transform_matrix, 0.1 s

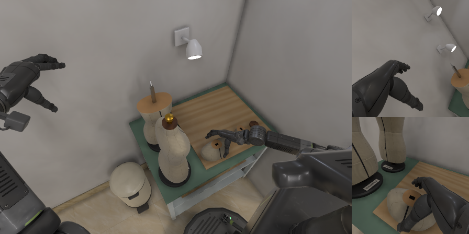R 352 -279 782, 16 48 -86, 98 -18 8, 96, tips 15 -19 119, 21 113 120, 4 113 122, -13 114 118, -28 111 97. L 643 144 1317, 33 -47 -82, -47 67 -57, 96, tips 15 12 123, 21 -106 124, 4 -106 125, -13 -107 122, -28 -104 102. Base. Camera 164 170 1640, 44 -41 -80, -72 -70 -3
right matrix: 0.116 0.981 0.155 0.352 0.857 -0.178 0.483 -0.279 0.501 0.077 -0.862 0.782; gripper: 0.096; thumb: 0.015 -0.019 0.119; index: 0.021 0.113 0.120; middle: 0.004 0.113 0.122; ring: -0.013 0.114 0.118; little: -0.028 0.111 0.097
left matrix: -0.818 -0.470 0.332 0.643 -0.575 0.670 -0.469 0.144 -0.002 -0.574 -0.819 1.317; gripper: 0.096; thumb: 0.015 0.012 0.123; index: 0.021 -0.106 0.124; middle: 0.004 -0.106 0.125; ring: -0.013 -0.107 0.122; little: -0.028 -0.104 0.102
base: 0.000 0.000 0.000

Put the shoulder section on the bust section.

right matrix: 0.123 0.983 0.136 0.353 0.858 -0.174 0.484 -0.279 0.499 0.057 -0.865 0.767; thumb: 0.015 -0.020 0.119; middle: 0.004 0.114 0.121
left matrix: -0.818 -0.470 0.332 0.643 -0.575 0.670 -0.470 0.144 -0.002 -0.575 -0.818 1.317
